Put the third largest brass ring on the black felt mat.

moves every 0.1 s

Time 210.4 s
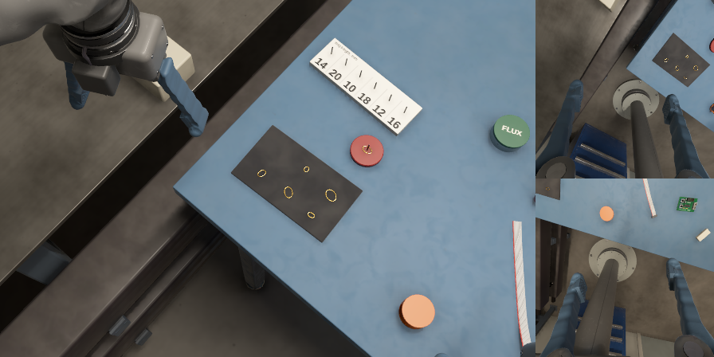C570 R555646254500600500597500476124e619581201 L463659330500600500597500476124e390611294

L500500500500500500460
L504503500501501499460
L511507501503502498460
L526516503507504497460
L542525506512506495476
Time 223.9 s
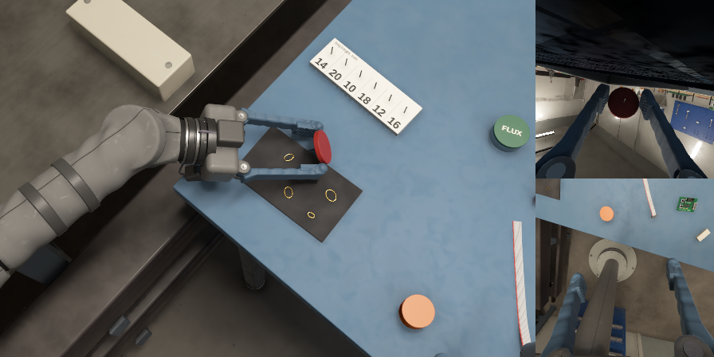C570 R555646254500600500597500476124e619580201 L519707338595531506494500600048e402673273

hold
L500498500500500500500
L500496500500500501500
L501492500501500505500
L502489500502501509500
L504486501508502515500
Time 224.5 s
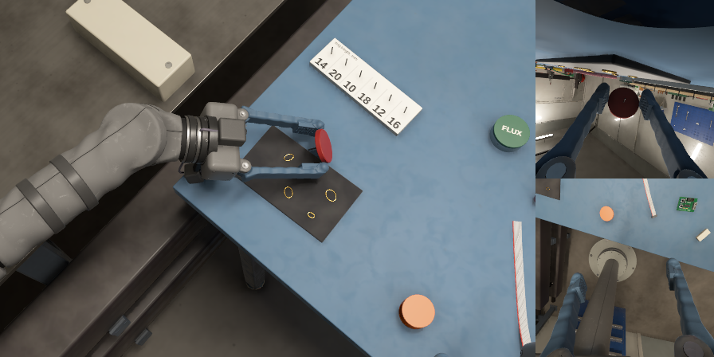C570 R555646254500600500597500476124e619581201 L519705338594534506494499600048e400670274

L505486501516503521500
L507487501528507525500
L509488501538511528500
L511489502546517528500
L514490503551522527500
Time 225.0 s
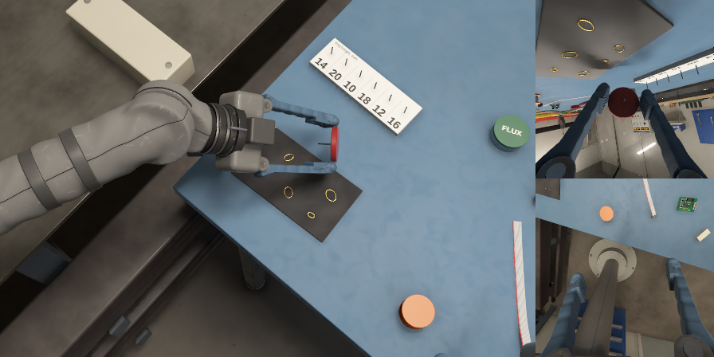C570 R555646254500600500597500476124e619580201 L522701337582556512506470595048e399657284

L515492504553525525500
L517494504554527524500
L518496504552529524500
L518498504551530526500
L519499504549530528500e526494512
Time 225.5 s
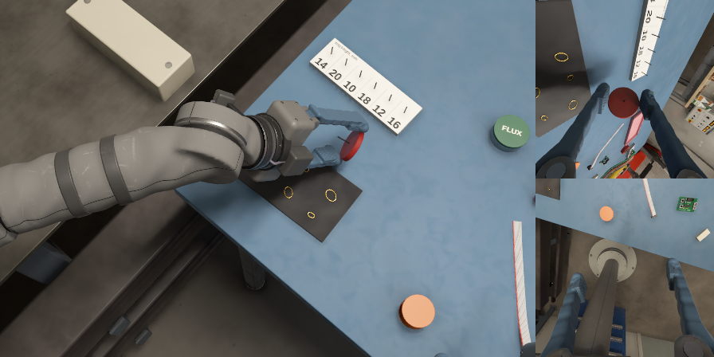C570 R555646254500600500597500476124e619580201 L528699339567567532554426541048e406655289

L518501504547530531500
L517502504545531533500
L515504505542531535500
L513509505539531536500
L510514504535529536500
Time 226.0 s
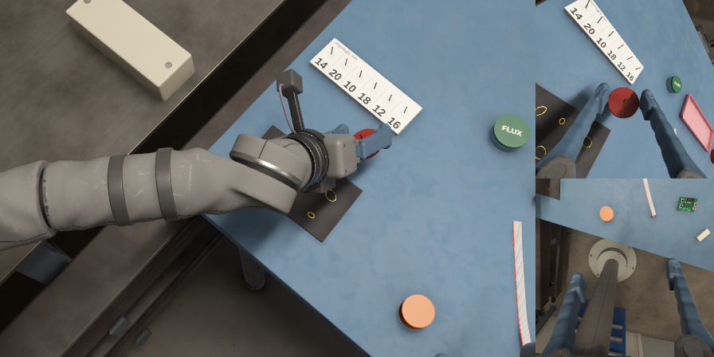C570 R555646254500600500597500476124e619580201 L535701341553569548584454472048e418652294

L508520503529526533500e529491509
L506523503523521528500
L504523502515515520500
L502521501509509513500
L501517500
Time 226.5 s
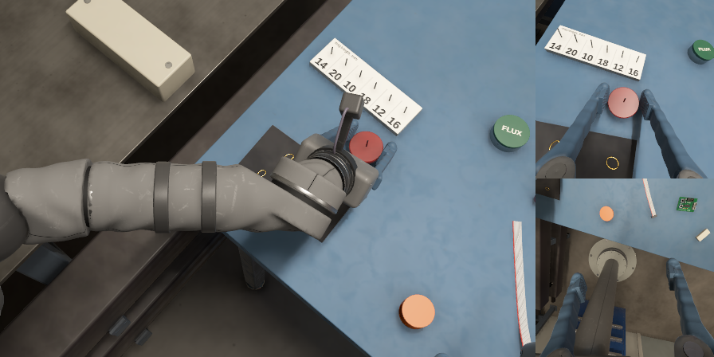C570 R555646254500600500597500476124e619580201 L537708342543570556582495443048e427650296

L500513500502502503500
hold
hold
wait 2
L500501500500500500524
hold
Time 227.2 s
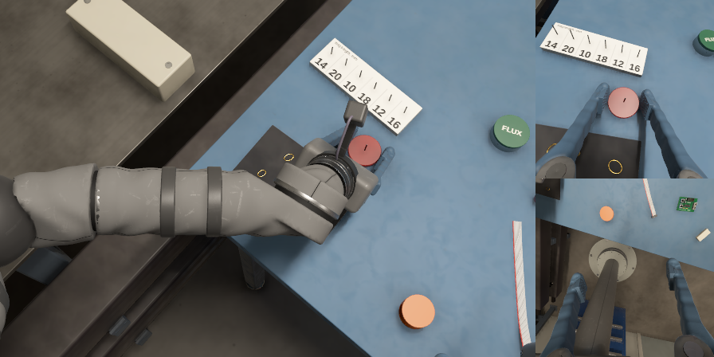C570 R555646254500600500597500476124e619581201 L537712342542571557580500440048e428651296

hold
hold
hold
hold
L499498498
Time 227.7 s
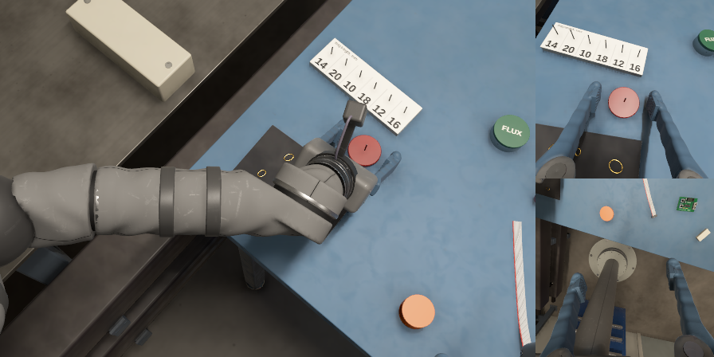C570 R555646254500600500597500476124e619581201 L537712342542571557580500440072e428651296

L497491495
L492479490
L487462483e483484505
L482450478e479479507
L480443473e477475507
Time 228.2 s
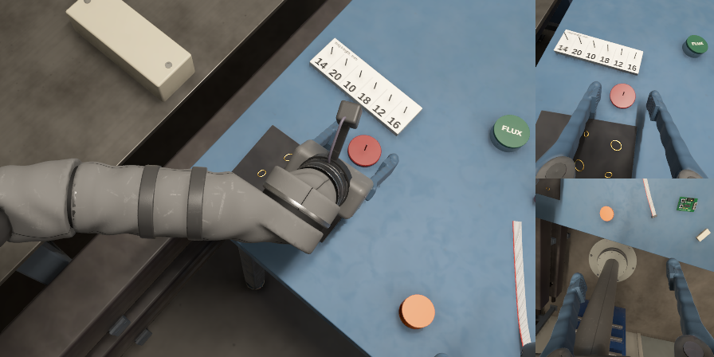C570 R555646254500600500597500476124e619581201 L534703337542570557580500440072e423648297

L481447475
L484457479
L489471486
L494484492
hold
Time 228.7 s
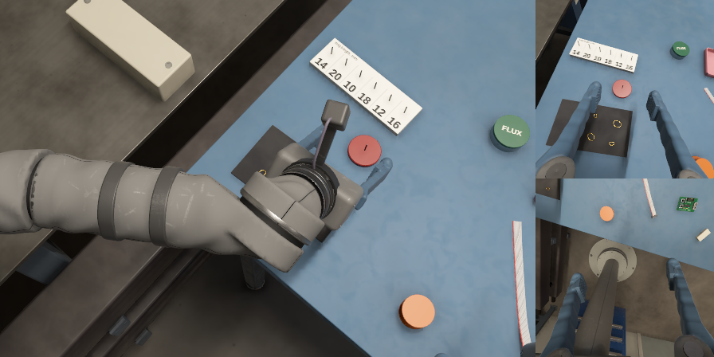C570 R555646254500600500597500476124e619581201 L528687330543571557580500440072e417642298

hold
L500499500
hold
hold
hold
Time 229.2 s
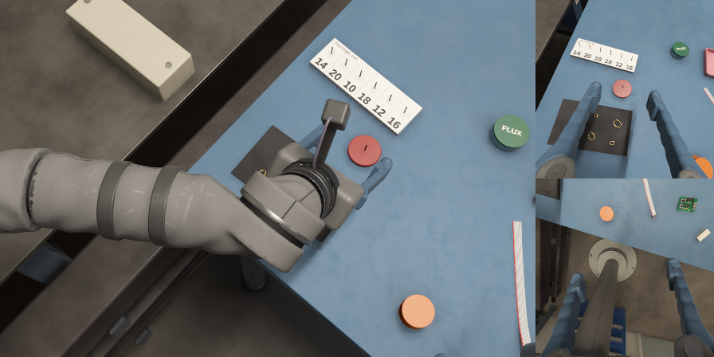C570 R555646254500600500597500476124e619581201 L528687330542571557580500440072e417641298

hold
hold
hold
hold
hold
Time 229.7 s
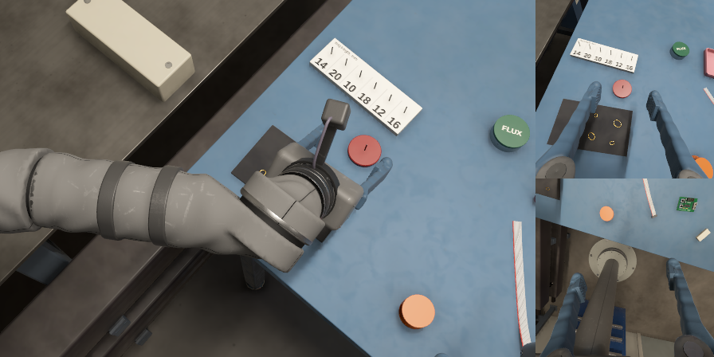C570 R555646254500600500597500476124e619581201 L528687330542571557580500440072e417641298

done
